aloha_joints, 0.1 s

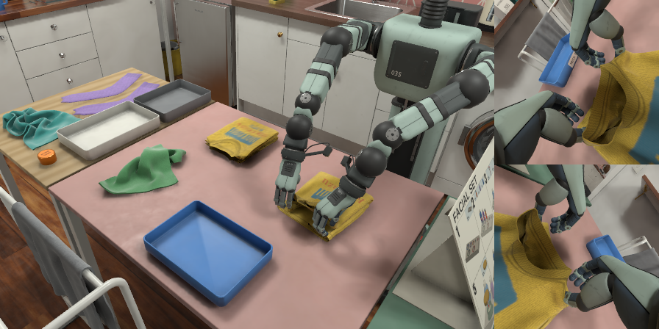R joints 107 -13 5 53 -3 -21 -5, 678 -35 839, -6 -3 -100, 93 35 -7, 21, tips 13 23 104, 18 56 105, 3 56 105, -10 57 102. L joints 101 6 42 51 27 -18 -47, 684 90 839, -7 2 -100, -92 39 7, 20, tips 12 -23 105, 18 -56 105, 3 -56 105, -10 -56 102. Torso joints 683. Base. Camera 1325 412 1534, -59 -55 -59, -68 73 0
[1.769, 0.104, 0.728, 0.886, 0.464, -0.311, -0.826, 0.25, 0.012, -0.023, 0.105, 0.018, -0.056, 0.105, 0.003, -0.056, 0.105, -0.010, -0.056, 0.102, 1.873, -0.227, 0.085, 0.919, -0.054, -0.368, -0.093, 0.25, 0.013, 0.023, 0.104, 0.018, 0.056, 0.105, 0.003, 0.056, 0.105, -0.010, 0.057, 0.102, 0.683, 0.000, 0.000, 0.000]

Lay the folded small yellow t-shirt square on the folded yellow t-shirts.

[1.771, 0.136, 0.741, 0.914, 0.421, -0.263, -0.831, 0.27, 0.012, -0.023, 0.105, 0.018, -0.056, 0.105, 0.003, -0.056, 0.105, -0.010, -0.057, 0.102, 1.883, -0.214, 0.088, 0.940, -0.066, -0.305, -0.099, 0.27, 0.013, 0.022, 0.104, 0.018, 0.056, 0.105, 0.003, 0.056, 0.105, -0.010, 0.057, 0.102, 0.683, 0.000, 0.000, 0.001]
